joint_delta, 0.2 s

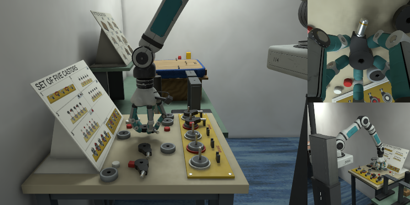R joints 14 50 98 0 32 -5, 590 -130 43, 0 0 -100, 99 -16 0, 47, tips 0 -32 146, 30 -8 146, 19 25 145, -20 25 146, -23 -7 143. Torso joints 752. Base. Camera 662 682 399, -12 -94 -31, -99 13 -4

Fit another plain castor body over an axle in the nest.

R500424603500474355485t500508497i490502496m495493497r508491496l502501499 B500500500
